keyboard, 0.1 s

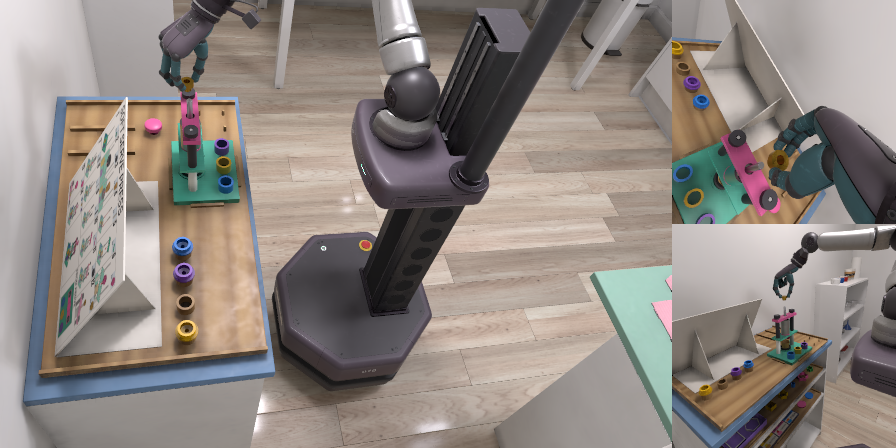R -162 815 927, -1 100 1, -73 0 -68, 20, tips 15 27 124, 23 63 125, 6 63 126, -10 42 56, -22 42 51. Base. Camera 1116, 14 79 59, 98 -17 0

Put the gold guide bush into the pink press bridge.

> f1 x15
